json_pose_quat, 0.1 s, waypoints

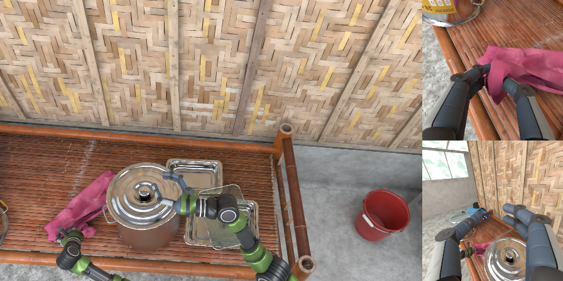R 450 495 694, 59 81 4, 81 -59 0, 35, tips 0 -27 146, 12 26 147, -12 26 146. L 470 961 120, 42 62 -67, 83 -56 0, 0, tips 0 5 146, 12 -7 148, -12 -7 147. Camera -176 384 1783, 60 -3 -80, 4 -100 7
{"right": {"position": [0.450, 0.495, 0.694], "rotation": [0.327, -0.619, -0.312, -0.642], "gripper": 0.035, "thumb": [0.000, -0.027, 0.146], "index": [0.012, 0.026, 0.147], "middle": [-0.012, 0.026, 0.146]}, "left": {"position": [0.470, 0.961, 0.120], "rotation": [0.190, -0.805, -0.431, -0.360], "gripper": 0.000, "thumb": [0.000, 0.005, 0.146], "index": [0.012, -0.007, 0.148], "middle": [-0.012, -0.007, 0.147]}}

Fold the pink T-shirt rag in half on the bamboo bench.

{"right": {"rotation": [0.330, -0.619, -0.316, -0.638], "index": [0.012, 0.027, 0.147], "middle": [-0.012, 0.026, 0.147]}, "left": {"position": [0.453, 0.933, 0.088], "thumb": [0.000, -0.011, 0.138], "index": [0.012, 0.007, 0.141], "middle": [-0.012, 0.006, 0.141]}}
